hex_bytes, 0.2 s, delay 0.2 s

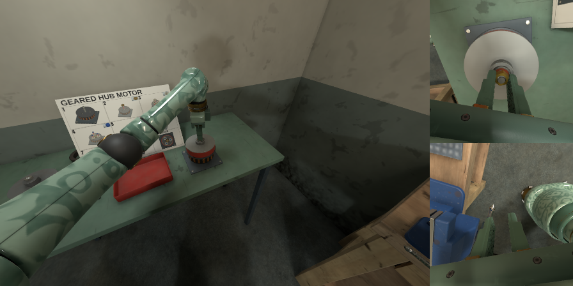R 495 329 -54, 1 100 -1, -56 0 -83, 21. L -62 354 471, 0 100 0, -8 0 100, 18. Base. Camera 484, 0 64 77, 100 0 0

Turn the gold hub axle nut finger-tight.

800800800800800800CE17FF7FC802802802813FF9800800800
